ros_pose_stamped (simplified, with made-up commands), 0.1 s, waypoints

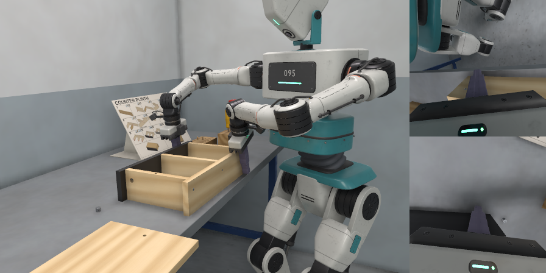R 355 -406 24, -16 -7 -98, -87 -45 17, 0. L 212 -147 21, -30 -17 -94, 83 44 -34, 0. Base. Camera 1006 781 420, -54 -82 -21, -83 56 -3
right_pose: {position: {x: 0.3546, y: -0.4056, z: 0.0240}, orientation: {x: 0.851, y: -0.517, z: -0.051, w: 0.072}}
right_gripper: {position: 0.0000}
left_pose: {position: {x: 0.2120, y: -0.1469, z: 0.0208}, orientation: {x: -0.505, y: -0.845, z: 0.151, w: 0.085}}
left_gripper: {position: 0.0000}
base: {forward: 0.0000, left: 0.0000, turn_left: 0.000}

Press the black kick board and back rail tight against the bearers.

right_pose: {position: {x: 0.3565, y: -0.4108, z: 0.0281}, orientation: {x: 0.851, y: -0.518, z: -0.050, w: 0.072}}
left_pose: {position: {x: 0.2095, y: -0.1423, z: 0.0237}, orientation: {x: -0.506, y: -0.846, z: 0.145, w: 0.085}}
left_gripper: {position: 0.0004}
